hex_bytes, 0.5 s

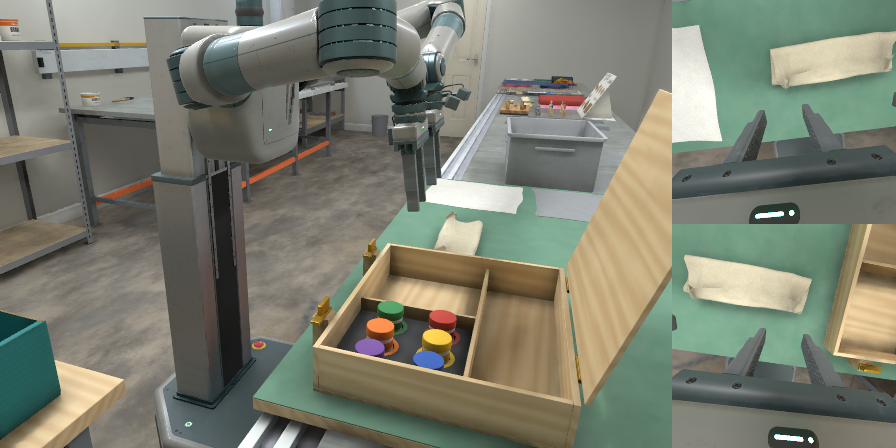R 172 319 1011, 13 99 -4, -33 0 -94, 60. L 245 320 1212, 13 99 -5, -34 0 -94, 60. Base. Camera 447, 0 35 94, 100 -1 0

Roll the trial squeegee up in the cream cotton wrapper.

A777DC93B80F73D80282DA8388C93680A73F803823800800800
